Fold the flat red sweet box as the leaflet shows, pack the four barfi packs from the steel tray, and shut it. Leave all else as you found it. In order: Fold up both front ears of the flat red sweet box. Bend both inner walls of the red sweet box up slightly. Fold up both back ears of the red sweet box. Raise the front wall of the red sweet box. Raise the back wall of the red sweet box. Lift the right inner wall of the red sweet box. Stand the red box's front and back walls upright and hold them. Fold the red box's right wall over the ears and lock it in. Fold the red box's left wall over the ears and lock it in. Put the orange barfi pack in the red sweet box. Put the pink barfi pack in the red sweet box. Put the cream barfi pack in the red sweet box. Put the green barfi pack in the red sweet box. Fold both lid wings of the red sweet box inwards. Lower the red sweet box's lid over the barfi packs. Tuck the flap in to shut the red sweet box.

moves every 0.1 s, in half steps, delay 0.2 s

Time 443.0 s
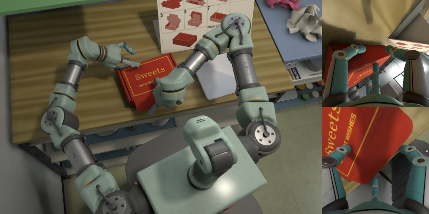C567 R513761372488595528537530412122t500431647i559534647m440535647e571693401 L483761414568568525497467595054t500535647i530483647m469484647e432724330

R500496500497500498500 L492490521
R501496498497500498500 L486496531501502503500
R500496500497502498500 L481508535m509496498
R500496500495502497500 L487520525m508499498
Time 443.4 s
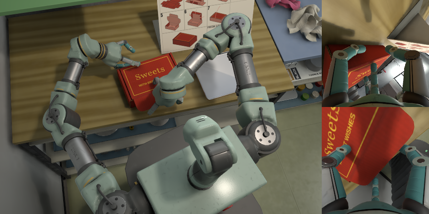C567 R513761372489596526537528412122t500431647i559534647m440535647e572693401 L483760417569569525498468595055t500535647i530483647m472475647e435721333

R499496502 L495526509
R500496500496500500500 L504518493m495506501
R500496500 L504510486m492507501
R499496502500500500500 Lm491505501
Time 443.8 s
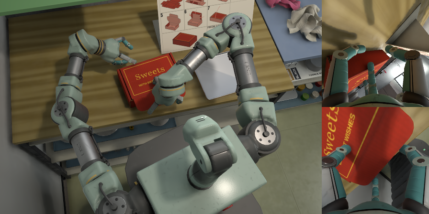C567 R513761372490597524537526411122t500431647i559534647m440535647e572693401 L481763421568569524499468595053t500535647i530483647m480473645e440720336

R497494505504500500500 L503498490m493502501
R495492509510500503500 Lm493502501
R494492510515500506500 Lm494502501
R492488514517500507500i500499500m500499500 Lm495501500
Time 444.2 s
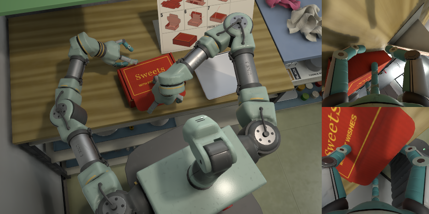C567 R513760373490597524537526411122t500431647i560534647m440535647e573693401 L481764420568569525499467595052t500535647i530483647m472482646e438722335

R493484517517500507500
R492478518
R490472522i499497500m499497500 Lm496496501
R486468527498502499500m499495500 Lm497492502
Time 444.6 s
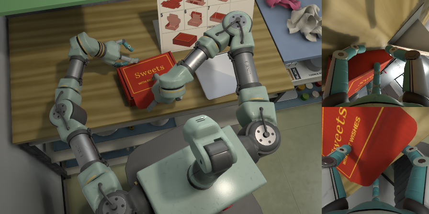C567 R512759376487594532536535413124t500431647i560536646m441537646e571691401 L481764420568569525499467595053t500535647i530483647m469488646e438721335

R485470533494502499500i499496501 Lm497490502
R482478538492500498500i499495501m500493501 Lm496488502
R483488541492500498500i498494501 Lm495486503
R481498540490500497500m501491501 Lm494484503
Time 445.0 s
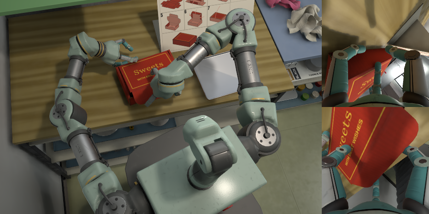C567 R510754379487594532535535413125t500431647i561537646m440538646e573687401 L481764420568569525498467594051t500535647i530483647m470492645e438721335

R482504538489502496500i498494501m501492501 Lm494483503
R485506533489502496500m501492501 Lm494482503
R488508528489502496500i499495501 Lm493481503
R492508518490500497500t500503501 Lm493480502
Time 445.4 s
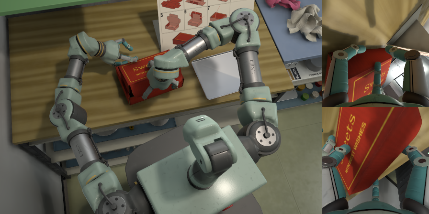C567 R508753386489596527536529411124t500429646i560535646m440536646e576688401 L481764421568569525498467595051t500535647i530483647m470491645e438721335

Rm501494501 Lm492482502
Ri499498501 Lm494482501
R500500500t500503501m501496501 Lm496484501
hold
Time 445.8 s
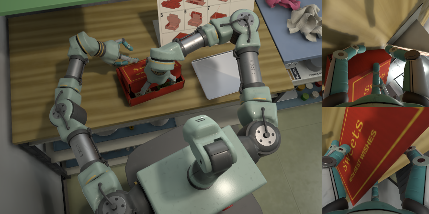C567 R506754390491597522537524410122t500430646i560532647m440533647e576689401 L481764421568569525498467595055t500535647i530483647m467483647e438721335

Rt500502500i499500500 Lm498487501
Ri499500500m501497501 Lm500489500
Ri499501500 Lm501490500
Rm502498500 Lm502492500
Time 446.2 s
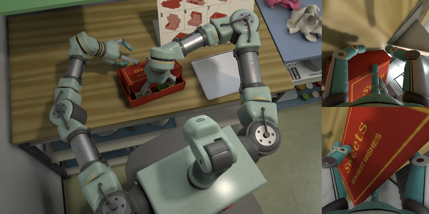C567 R506754390491597522537523410120t500432647i560532647m440533647e576689401 L481764420568569525498468595057t500535647i530483647m466479647e438721335

hold
R501502498497500498500t500499500i500501499m502498500 Lm503493500
R501504498492500498500i501501499 Lm503494500
R501508498485498494500m502498500 Lm504495500
R502512497482498492500 Lm504496500
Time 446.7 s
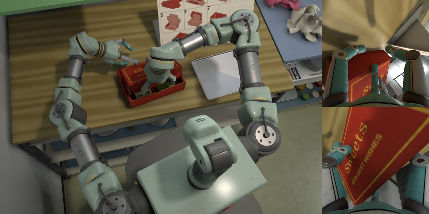C567 R506755390492597521538522410121t500432647i559534647m440534647e576689401 L481764420568569525498468595057t500535647i530483647m466479647e438721335

R502514492478498490500 Lm504496500
R503518490478498490500 Lm504496500
R503520490478500490500t500505502 Lm504496499
R503518495482500492500t500508503i501499501 Lm504497499
